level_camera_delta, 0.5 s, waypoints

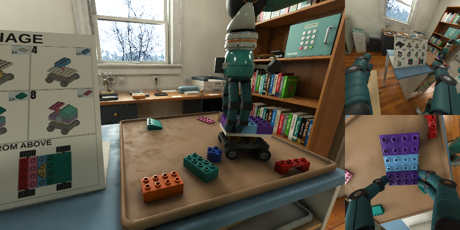R 133 114 346, -2 100 2, -10 1 -100, 58, tips 0 -38 145, 12 37 146, -12 37 146. L -543 -117 -197, 14 19 97, 97 -22 -10, 126, tips 0 75 145, 12 -74 147, -12 -74 147. Base. Head -45 17. Camera 1081, 0 29 96, 100 0 0

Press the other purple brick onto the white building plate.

R500500500500500500511t500494500i500505500m500505500 L500500500 B500500500
